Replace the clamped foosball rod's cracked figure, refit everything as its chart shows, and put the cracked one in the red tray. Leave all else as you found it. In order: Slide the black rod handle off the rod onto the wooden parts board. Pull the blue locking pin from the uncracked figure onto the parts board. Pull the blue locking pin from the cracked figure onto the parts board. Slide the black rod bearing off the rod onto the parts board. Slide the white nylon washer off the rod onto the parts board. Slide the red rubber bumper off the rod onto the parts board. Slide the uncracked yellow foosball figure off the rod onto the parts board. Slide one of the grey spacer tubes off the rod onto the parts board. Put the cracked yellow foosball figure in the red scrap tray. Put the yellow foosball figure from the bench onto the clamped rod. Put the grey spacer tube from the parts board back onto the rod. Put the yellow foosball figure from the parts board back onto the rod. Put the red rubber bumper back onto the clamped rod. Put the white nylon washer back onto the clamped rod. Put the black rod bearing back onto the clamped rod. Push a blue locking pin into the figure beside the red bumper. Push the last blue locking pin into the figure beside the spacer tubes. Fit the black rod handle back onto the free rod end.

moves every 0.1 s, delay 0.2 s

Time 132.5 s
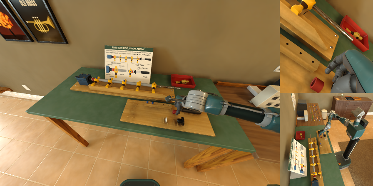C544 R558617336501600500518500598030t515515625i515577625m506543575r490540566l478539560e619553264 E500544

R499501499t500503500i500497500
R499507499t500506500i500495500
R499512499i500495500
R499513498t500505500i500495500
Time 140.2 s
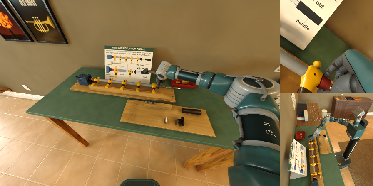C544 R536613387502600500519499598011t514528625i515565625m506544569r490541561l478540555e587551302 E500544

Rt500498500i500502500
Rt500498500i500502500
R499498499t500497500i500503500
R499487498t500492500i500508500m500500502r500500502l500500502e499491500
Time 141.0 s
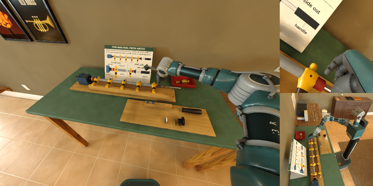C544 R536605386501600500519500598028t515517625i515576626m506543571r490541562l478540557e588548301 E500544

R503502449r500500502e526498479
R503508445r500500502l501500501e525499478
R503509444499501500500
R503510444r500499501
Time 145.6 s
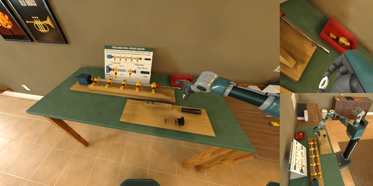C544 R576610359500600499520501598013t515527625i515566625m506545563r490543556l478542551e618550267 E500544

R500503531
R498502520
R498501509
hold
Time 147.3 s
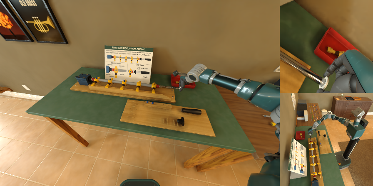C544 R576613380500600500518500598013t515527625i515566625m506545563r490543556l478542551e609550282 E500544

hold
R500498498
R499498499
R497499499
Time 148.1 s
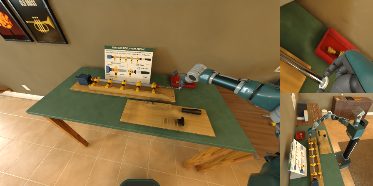C544 R576613380500600500518500598013t515527625i515566625m506545563r490543556l478542551e608550282 E500544

hold
R495499500
R490499501
R482500502
R474500503
R463499505
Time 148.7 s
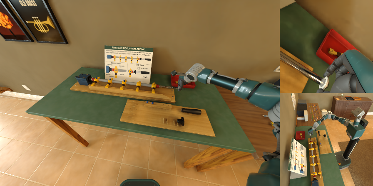C544 R573613380500600500518500598013t515527625i515566625m506545563r490543556l478542551e608550283 E500544

R454499507e478496523
R450500507
R452499507
R461500505
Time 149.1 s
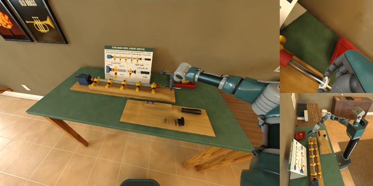C544 R556613383500600500518500598013t515527625i515566625m506545563r490543556l478542551e601549291 E500544

R472499504
R481499502
R486500501
R492500500
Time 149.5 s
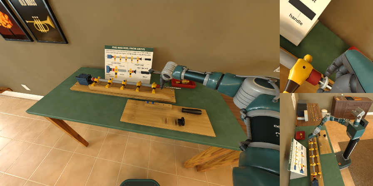C544 R542613386500600500518500598013t515527625i515566625m506545563r490543556l478542551e592550299 E500544

hold
hold
hold
hold
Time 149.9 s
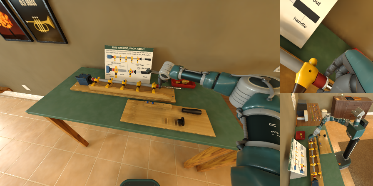C544 R539613386500600500518500598013t515527625i515566625m506545563r490543556l478542551e589550300 E500544

R499499499500501500500t501509498i502493499
R499499499500502500500t500503499i500497499
Rt500499500i500501500
Rt500498500
Rt500498500i500502500
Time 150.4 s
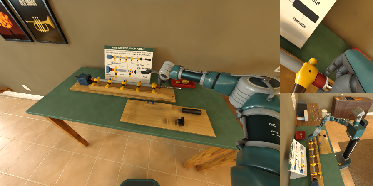C544 R539613386500600500520500598014t515527625i515567625m506545563r490543556l478542551e589550301 E500544

R499498498t500498500i500502500
R499488498t500494500i500506500m500500502r500499501l500499501e500492499
R500478497500499500500t500491500i500509500m500499506r500499502
R502474488500498499500i500507500r500498506l501498505
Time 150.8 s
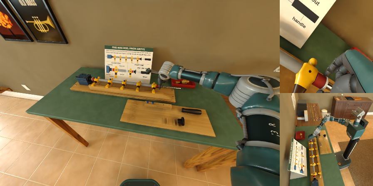C544 R539613386500600500520500598017t515524625i515569625m506545563r490543556l478542551e589550301 E500544

R505477477m500500506r500499504l501499504
R509487464500499498500m500500506r501497504l501499506
R512498455500499497500r500499505e526496477
R513505451499499497500m500500503l500499504e526498475
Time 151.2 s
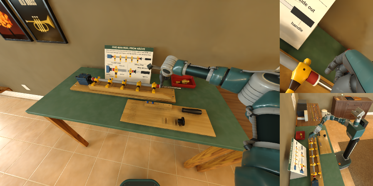C544 R540603381501600500518500598029t515516625i515577625m506544569r490541560l478540555e593544297 E500544

R513506450499500497500r500501503l500500502e526501473
R512506450499500497500e524504473
R512506450499499497500e522505472
R513506450498499497500e522505470
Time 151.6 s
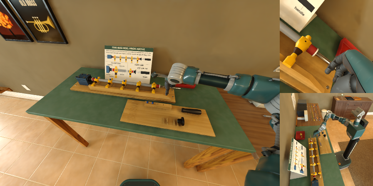C544 R546604362505600500518499598030t515515625i515577625m506544574r490540565l478539559e605544286 E500544

R513506449e520505468
R513506449499500497500
R513507451499499497500
R511510456499499497500
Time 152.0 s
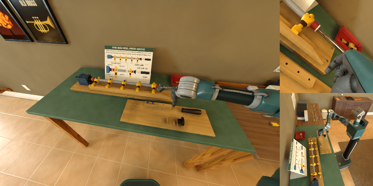C544 R552606340508600499517499599030t515515625i515577625m506544574r490540566l478539560e614546273 E500544

R509515463
R505517477
R501515490499500499500
R499510497
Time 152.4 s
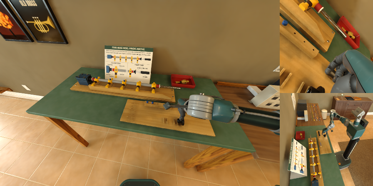C544 R557611321512599499516499599030t515515625i515577625m506544574r490540566l478539560e621550260 E500544

hold
hold
hold
R500506499t500506500i500495500
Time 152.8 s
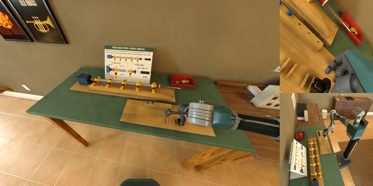C544 R558615319513599498516500599030t515515625i515577625m506544574r490540566l478539560e621552259 E500544

R501513500500499501500
R501514499i500495500
R501510499t500505500i500495500
R500506499t500504500
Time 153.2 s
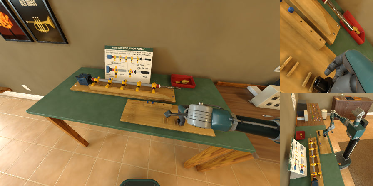C544 R559619319512599498515500599023t515520625i515573625m506544574r490540566l478539560e621553259 E500544

R499502499t500504500i500495500
Rt500505500i500495500
Rt500505500i500495500
Rt500505500i500495500
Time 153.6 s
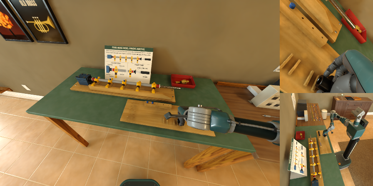C544 R559621319512599498515500599016t515525625i515568625m506544574r490540566l478539560e622554258 E500544

Rt500504499i500496499
Rt501511497i502489497m500500498r500500498l501500498
R499498499t502518494i503482494m500500497r500500497
R499488499t502520493i503481493m500500497l501500497
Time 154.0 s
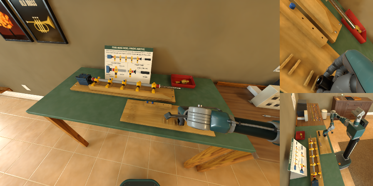C544 R559621319512599498515500599013t515527625i515566626m507544574r490540566l478539560e622554258 E500544

R500478501t502520494i503480493m500500497r500500497e501492494
R504473510m500500497r500500497l500500498
R509473520500500501500m500500497l500500498
R516483532500500502500m500500497r500500497l500500498
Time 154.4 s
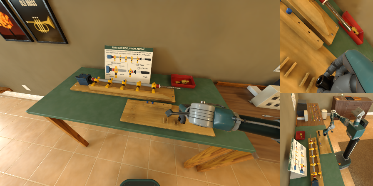C544 R559615320512599498515500599011t515528624i515565625m507544570r490540562l479539556e622552257 E500544

R521494541501500502500
R522500546501501502500m500500497r500501497l500501498
R522501546501501503500e496495511
R522500546501500503500m500500497l500501498
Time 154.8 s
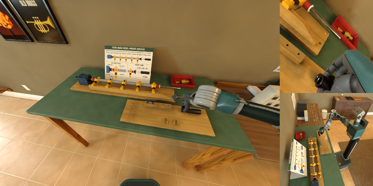C544 R567609335509600498515501599011t515528624i515565625m507544567r491540559l479540554e622550257 E500544

R521500546501500502500m500501498r499501499l500501498
R518502547
R515503548501500501500
R510504547r500501499
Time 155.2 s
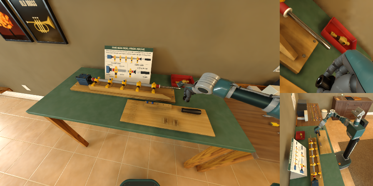C544 R577610356505600498516501599011t515528624i515565625m507545563r490541557l478541552e619549264 E500544

R505504543e483500529
R501504532502501500500e485500524
R500503520e489499516
R500501509501500500500e494502509
